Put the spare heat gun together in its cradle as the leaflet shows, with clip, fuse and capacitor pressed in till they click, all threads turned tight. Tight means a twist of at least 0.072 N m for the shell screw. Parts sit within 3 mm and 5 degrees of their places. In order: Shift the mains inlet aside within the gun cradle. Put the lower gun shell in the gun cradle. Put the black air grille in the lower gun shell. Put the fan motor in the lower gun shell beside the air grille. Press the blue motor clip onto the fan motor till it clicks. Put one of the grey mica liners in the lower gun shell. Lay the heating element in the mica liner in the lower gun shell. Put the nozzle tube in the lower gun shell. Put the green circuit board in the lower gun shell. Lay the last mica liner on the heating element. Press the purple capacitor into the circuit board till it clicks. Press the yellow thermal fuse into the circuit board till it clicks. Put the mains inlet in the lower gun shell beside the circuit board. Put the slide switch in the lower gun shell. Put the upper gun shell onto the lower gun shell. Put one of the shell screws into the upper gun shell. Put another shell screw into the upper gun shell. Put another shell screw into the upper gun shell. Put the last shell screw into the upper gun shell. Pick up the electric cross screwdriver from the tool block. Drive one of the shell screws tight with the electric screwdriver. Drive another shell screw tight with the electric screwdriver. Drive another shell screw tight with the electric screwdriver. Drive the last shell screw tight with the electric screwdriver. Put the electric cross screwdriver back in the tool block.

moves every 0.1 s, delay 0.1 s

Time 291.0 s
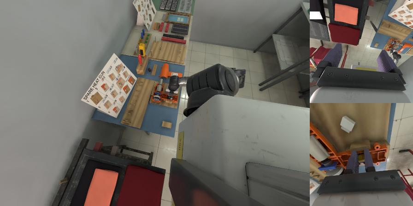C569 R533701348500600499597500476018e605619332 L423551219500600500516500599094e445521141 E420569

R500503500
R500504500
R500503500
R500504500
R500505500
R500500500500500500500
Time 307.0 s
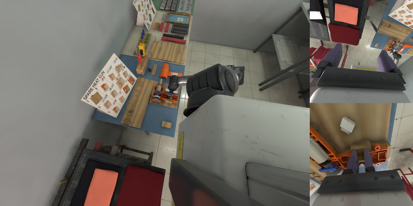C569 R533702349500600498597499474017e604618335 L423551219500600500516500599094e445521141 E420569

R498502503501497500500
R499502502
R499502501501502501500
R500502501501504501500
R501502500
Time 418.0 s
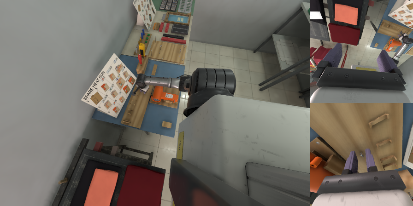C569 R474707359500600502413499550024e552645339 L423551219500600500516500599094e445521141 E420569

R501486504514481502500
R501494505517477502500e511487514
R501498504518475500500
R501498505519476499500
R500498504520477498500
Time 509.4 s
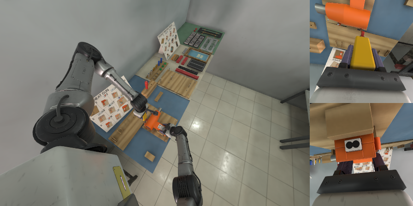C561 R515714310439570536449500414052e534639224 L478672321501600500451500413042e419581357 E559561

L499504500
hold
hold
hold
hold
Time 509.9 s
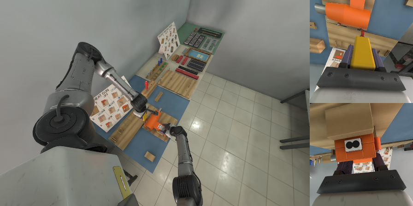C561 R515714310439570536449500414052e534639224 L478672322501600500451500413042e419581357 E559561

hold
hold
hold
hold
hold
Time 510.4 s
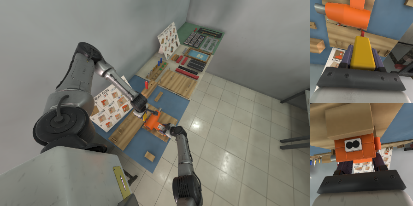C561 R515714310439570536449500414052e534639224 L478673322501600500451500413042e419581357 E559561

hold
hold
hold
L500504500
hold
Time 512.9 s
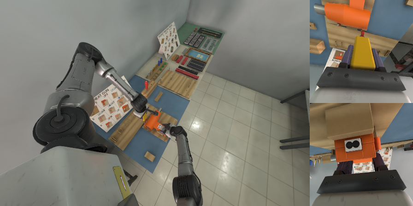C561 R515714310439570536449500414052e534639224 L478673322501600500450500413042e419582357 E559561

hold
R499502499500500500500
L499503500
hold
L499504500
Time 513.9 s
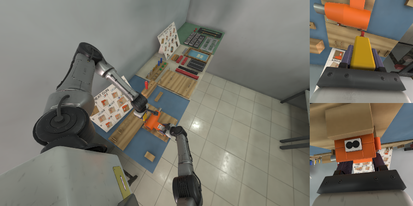C561 R515714310439570536449500414052e534639224 L478674322501600499451500413042e420582357 E559561

hold
hold
L499503499
hold
L499504499
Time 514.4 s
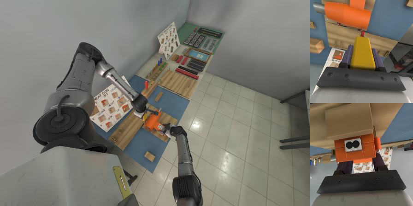C561 R515714310439570536449500414052e534639223 L478674322501600500452500412042e420582357 E559561

hold
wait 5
L499503499500499500500
L499502499500497500500
L499501500500497500500
L499499500500498500500
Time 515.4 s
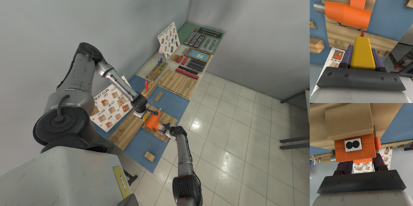C561 R515714310439570536449500414052e534639224 L478674321501600500453500412042e419582357 E559561

L500497500
L500495499
L500494499
L500492500
L500483501
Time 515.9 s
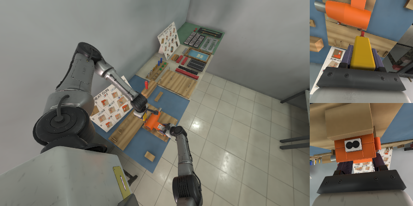C561 R515714310439570536449500414052e534639224 L478672321501600500455500411042e419581357 E559561

L501477503
L510483515500501500500
L520494530500502500500
L525501537500502500500
L525504537500502500500
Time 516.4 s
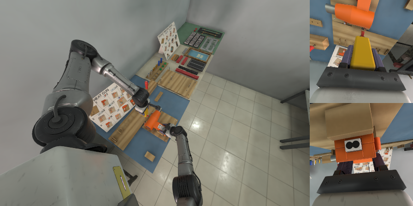C561 R515714310439570536449500414052e534639224 L482665328501600500453500412042e417578357 E559561

L522505533500503500500
L517505526e516497504
L510506516501501500500e513498503
L505507508e508503501
L501507502e503504500
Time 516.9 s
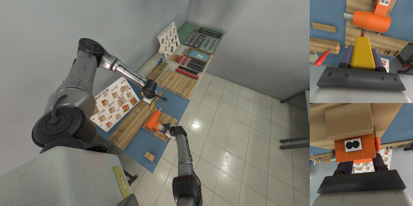C561 R515714310439570536449500414052e534639224 L493668344500600500450500413042e425578359 E559561

L500504501e501502500
Le501500500
L500500500
hold
hold
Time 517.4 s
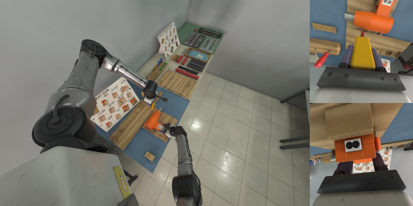C561 R515715310439570536449500414052e534639224 L493670345500600500450500413042e426579359 E559561

hold
L499501499
L499503499
L499503500
L500502500
L500503500
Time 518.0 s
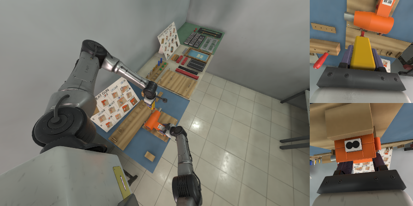C561 R515715310439570536449500414052e534639224 L493672344500600500450500413042e426580359 E559561

L500503500
L499503500
L499503500
L499504499
hold
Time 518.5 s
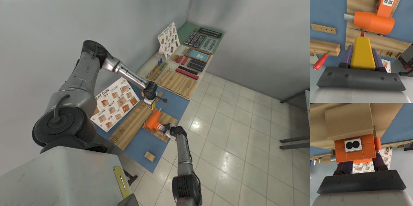C561 R515715310439570536449500414052e534639224 L493673345501600500450500413042e427580359 E559561

hold
hold
hold
hold
hold
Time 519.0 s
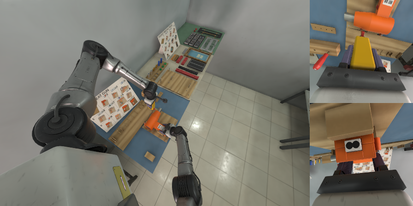C561 R515715310439570536449500414052e534639224 L493673344501600500450500413042e427580359 E559561

hold
hold
hold
hold
L498504500
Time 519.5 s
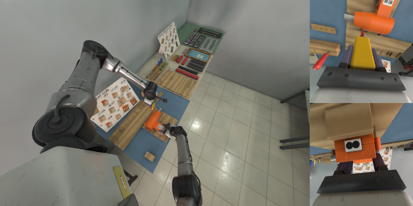C561 R515715310439570536449500414052e534639224 L493673344501600500450500413042e427580359 E559561

hold
hold
L499504499
hold
hold
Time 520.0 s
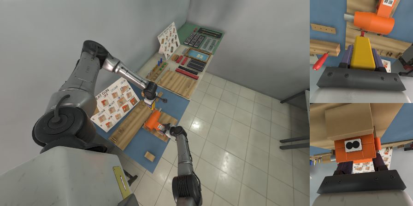C561 R515715310439570536449500414052e534639224 L493673344501600500450500413042e427580359 E559561

hold
L498505500
hold
L498504499
hold
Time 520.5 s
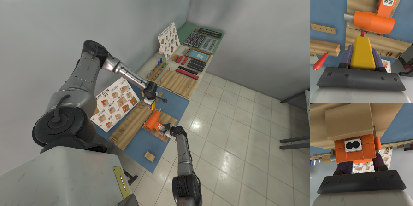C561 R515715310439570536449500414052e534639224 L493673345501600500450500413042e427580359 E559561

hold
hold
L499504500
L499505500
hold
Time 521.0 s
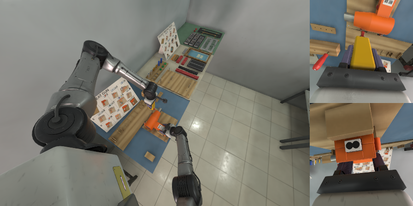C561 R515715310439570536449500414052e534639224 L493673345501600500450500413042e427580359 E559561

L498504499
hold
hold
hold
L499504499
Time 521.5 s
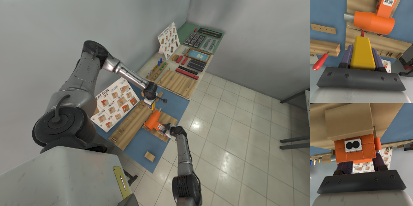C561 R515715310439570536449500414052e534639224 L493673344501600500450500413042e427581359 E559561

hold
hold
L498505500
hold
L498504499
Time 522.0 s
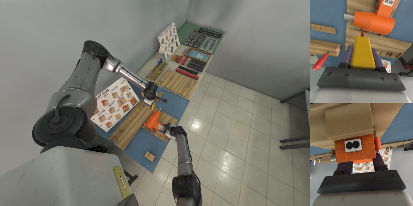C561 R515715310439570536449500414052e534639224 L493674344501600500450500413042e427581359 E559561

hold
hold
hold
hold
L499503500
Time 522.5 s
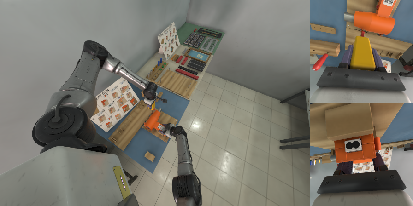C561 R515715310439570536449500414052e534639224 L493674344501600500450501413042e427581359 E559561

hold
hold
hold
hold
hold
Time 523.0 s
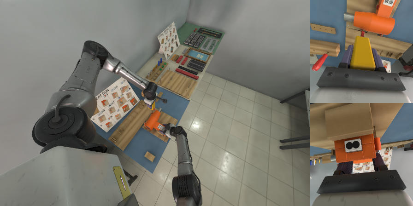C561 R515715310439570536449500414052e534639224 L493674345501600500450500413042e427581359 E559561

hold
hold
L499504499
hold
hold
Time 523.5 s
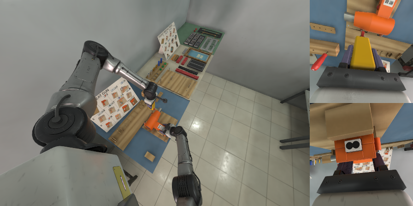C561 R515715310439570536449500414052e534639224 L493674345501600500452500412042e427581359 E559561

hold
hold
L498505499
hold
hold
hold
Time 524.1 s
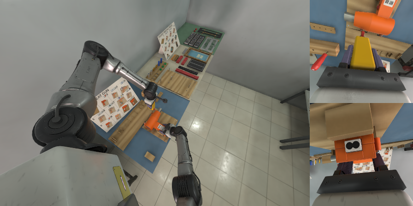C561 R515715310439570536449500414052e534639224 L493674345501600500452500413042e427581359 E559561

L498504499500500500500
L498502499500498500500
L499501499500497500500
L499500499
L499498499
R499501499500500500514 L499496500
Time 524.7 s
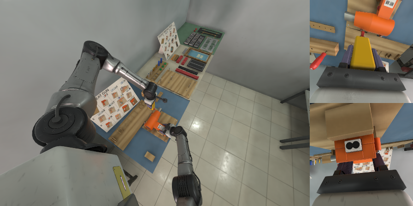C561 R515715310439570536449500414052e534639224 L493674344501600500454501411042e427581359 E559561

L500493500
L500490500
L500482501
L500474506
L499474525
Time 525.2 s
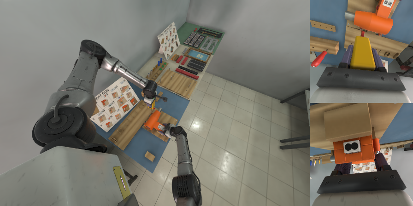C561 R515715309439570536449500414065e533639224 L493669344501600500454500411042e425579359 E559561

R501499501 L499480543
R500499501 L498485552
R500498500 L498487553
R500490501 L499487553
R501481500 L499487554
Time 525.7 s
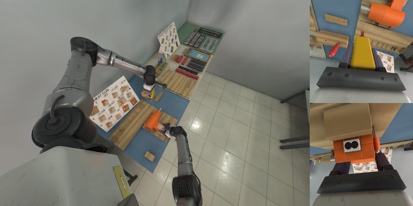C561 R515714309439570536449500414066e534639224 L492659366501600499454500411042e419575358 E559561

R504476499 L499487554
R507475496 L499487553e513495504
R516474490 L498488553501501500500
R526473484 L499487554
R535472479 L499488552
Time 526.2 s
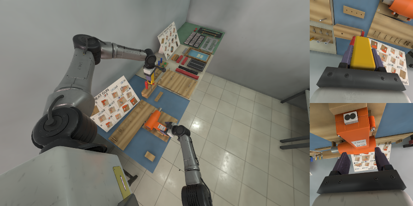C561 R519702307439571536449500414066e545641214 L491652395501600499453500412042e424573359 E559561

R537472478e534492473 L499488551
R534475480 L498489547
R529479484 L499491541
R520485488 L499497528
R514490492 L499503516
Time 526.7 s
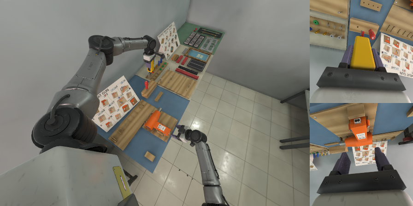C561 R536688297439571536449500414066e561638200 L489646421501600499453500412042e440576361 E559561

R508495495 L499505508
R504497498 L500505503
R502499499
hold
R500500500
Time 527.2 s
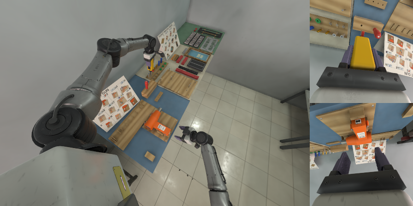C561 R541685294439570536449500414066e564637197 L489648426501600500453500412042e445578361 E559561

hold
L500500500
R500505500e501504500 L500504500e502503500
R500512500e501511500 L500511500e502510500
R500519500e500518501 L500518500e501518500
R500524500e498521501 L500523500e502522500
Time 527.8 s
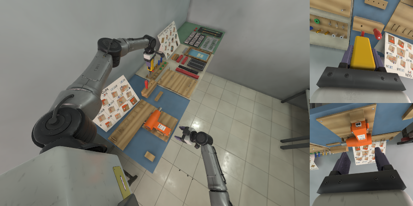C561 R541685294439570536449500414066e564636197 L489649426501600500453500412042e446577361 E559561

R500524501e498521501 L500522500e502522500
R500521501e499520501 L500519500e501520500
R500519501e500520500 L499518501e500519500
R500519500e500520500 L500518501e500519500
R500519500e501520500 L500518500e500519500
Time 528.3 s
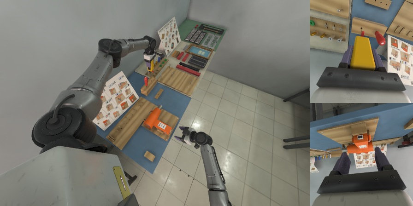C561 R541687294439570536449500414066e563636198 L489650426501600500453500412042e446578361 E559561

R500517500e501519500 L500517500e499518500
R500513501e503518499 L500512501e498516500
Re502510499
L500499500
hold
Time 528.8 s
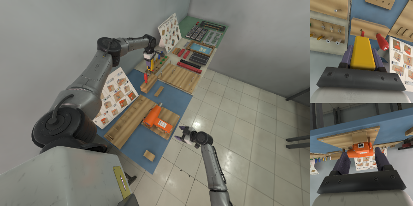C561 R541684294439570536449500414066e564637197 L489648426501600500453500412042e446578361 E559561

hold
hold
L500503500
L500506500500501500500
L500507500
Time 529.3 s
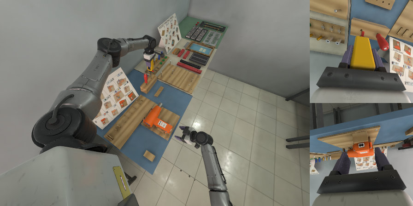C561 R541685294439570536449500414066e564637197 L489649426501600500453500412042e446578361 E559561

L500508501
L500512501
L500517500
L500520500
L500521500
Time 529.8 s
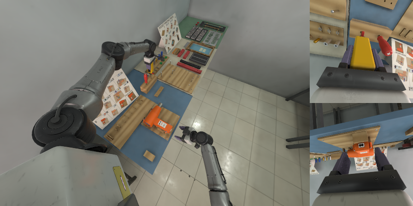C561 R541685294439570536449500414066e564637197 L489657426501600500452500412042e448582360 E559561

L500518500
L500513500
L500508501
L500504501
hold
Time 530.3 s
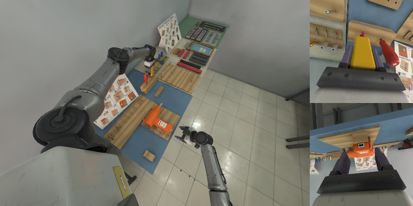C561 R541685294439570536449500414066e564637197 L489665426501600500452500412042e452588359 E559561

hold
hold
hold
L500500500500500500516
hold
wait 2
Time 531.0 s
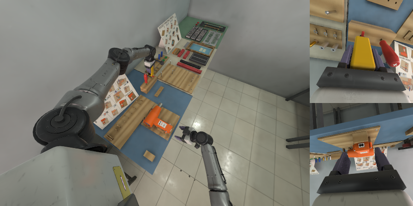C561 R541685294439570536449500414066e564637197 L489665426501600500452500412049e453589359 E559561

hold
hold
L500496500
L500488500
R500500500 L500479501
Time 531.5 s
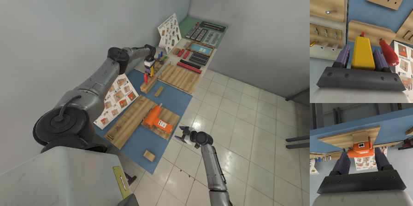C561 R541685294439570536449500414066e564637197 L489664426501600500453500412058e452588359 E559561

L500472501
L499469497
L499466491e476476504
L497472480499500500536e468476502
L495484465
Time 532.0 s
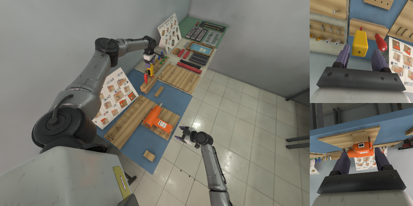C561 R541685294439570536449500414066e564637197 L489647423501600500452501412058e443578361 E559561

L494494457
L495497459
L497497469
L498498479
L499499487
